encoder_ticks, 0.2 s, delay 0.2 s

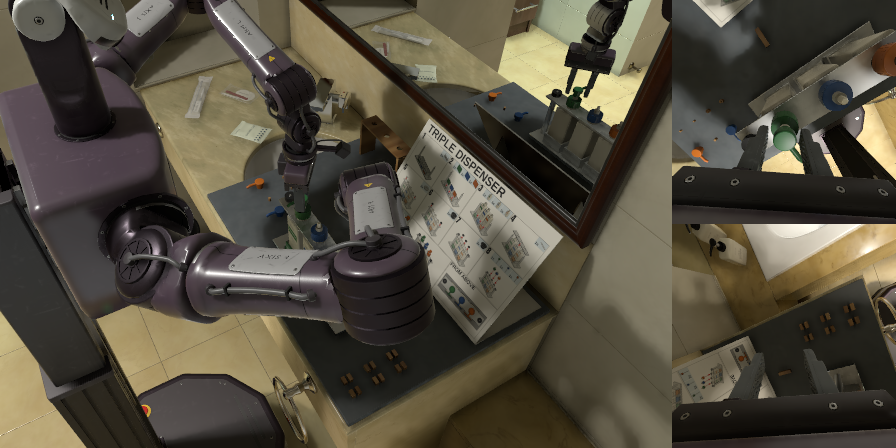R joints 127 50 -135 125 -70 -7 88, 439 -273 229, 24 -20 -95, -90 31 -29, 46. L joints 111 25 -117 112 -66 11 -43, 416 78 207, 0 0 -100, -63 -78 0, 36. Torso joints 786. Base. Camera 31 -716 1080, 35 58 -73, 87 -50 1
3490,2614,517,3471,1246,1970,3054,46,3312,2328,715,3324,1292,2174,1554,36,786,0,0,2048

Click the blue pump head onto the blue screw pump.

3490,2614,517,3471,1246,1970,3055,46,3341,2345,736,3337,1267,2205,1563,36,786,0,0,2048
